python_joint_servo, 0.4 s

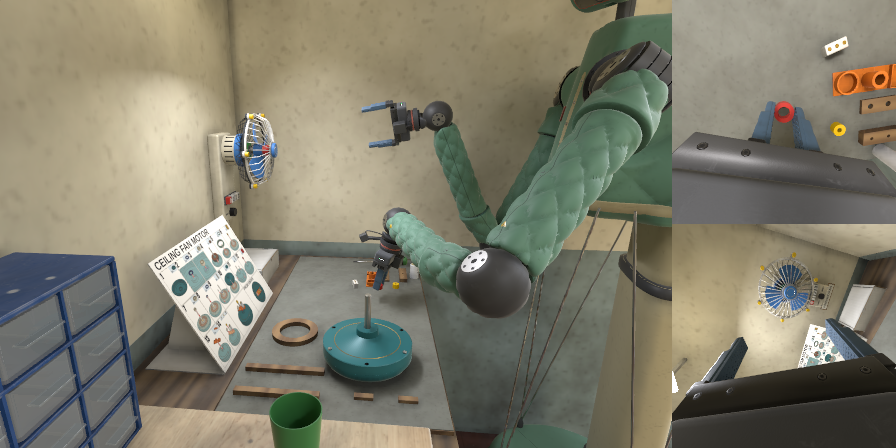R joints 19 -6 -27 134 -21 -76 78, 701 1 1346, 98 11 -16, -10 -42 -90, 110. L joints 37 42 -69 115 36 -81 -123, 630 134 886, 25 -4 -97, -16 -99 0, 25. Torso joints 900. Base. Camera 402 1270 1403, 30 -92 -27, -95 -31 0
right.servo_j([0.328, -0.113, -0.478, 2.342, -0.369, -1.320, 1.366])
right.gripper.move(0.110)
left.servo_j([0.653, 0.742, -1.208, 2.006, 0.635, -1.413, -2.139])
left.gripper.move(0.025)
torso.move(0.900)
base.move(0.000, 0.000, 0.000)

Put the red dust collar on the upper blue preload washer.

right.servo_j([0.328, -0.112, -0.476, 2.342, -0.367, -1.320, 1.366])
left.servo_j([0.626, 0.906, -1.122, 2.118, 0.697, -1.449, -1.986])
left.gripper.move(0.000)
